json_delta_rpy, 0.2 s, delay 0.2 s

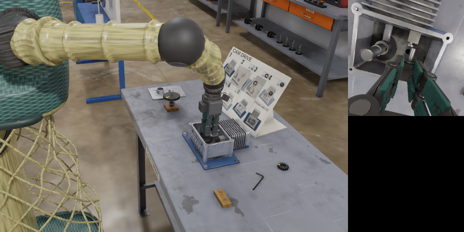R 712 -196 980, 0 0 -100, 7 -100 0, 18. Base. Camera 261 -1306 1757, 22 83 -52, 97 -25 3

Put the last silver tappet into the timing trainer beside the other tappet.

{"arm": {"position": {"x": -0.3, "y": -0.1, "z": -15.5}, "rotation": {"roll": 0.2, "pitch": 0.2, "yaw": -0.2}, "grip": 0.00}}
